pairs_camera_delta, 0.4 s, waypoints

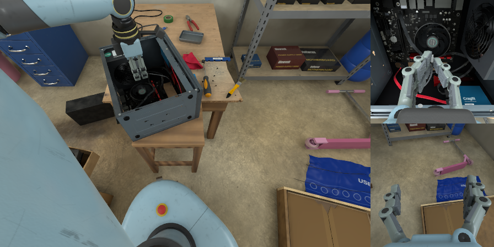R 505 131 346, 43 -38 82, 90 22 -37, 104. L -159 -170 551, 0 50 87, -37 -80 46, 3. Camera 980, 0 -51 -86

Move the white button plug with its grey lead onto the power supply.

R: position x=+0 y=+0 z=+0 | L: position x=+13 y=-71 z=-25 rotation rx=-1.2 ry=+0.9 rz=+7.2 grip=-3
